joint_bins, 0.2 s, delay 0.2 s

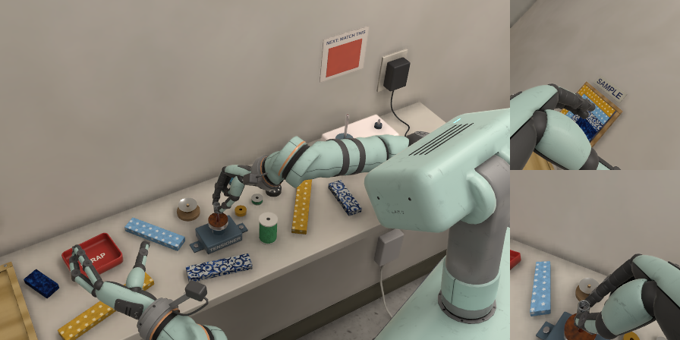R joints 62 47 -44 114 63 -91 127, 558 -73 100, 18 53 -83, 95 -32 0, 3, tips 13 27 105, 13 49 106, 5 36 60. L joints 21 15 -3 142 4 -66 124, 499 210 260, 83 -55 10, -53 -83 -18, 81, tips 13 10 103, 18 -89 104, 3 -89 105. Torso joints 225. Camera -55 514 974, 49 -55 -68, -75 -66 0

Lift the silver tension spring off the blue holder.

124 127 127 127 123 131 127 0 128 128 128 128 128 128 128 128 128 128 128 128 128 128 128 128 255 128 128 128 128 128 128 128 128 128 128
